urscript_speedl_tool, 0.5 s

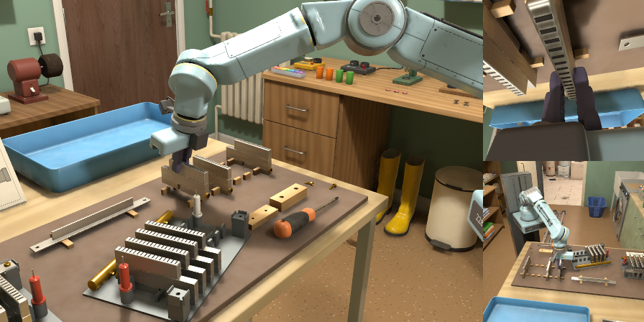R -118 393 895, -18 97 16, -66 0 -76, 11. Base. Camera 476, 0 40 92, 100 -1 0

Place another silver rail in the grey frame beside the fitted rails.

speedl(in_tool([0.010, 0.033, -0.129, 0.04, 0.09, 0.63]), a=5)
rq_move(255)
set_base([0.000, 0.000, 0.000])
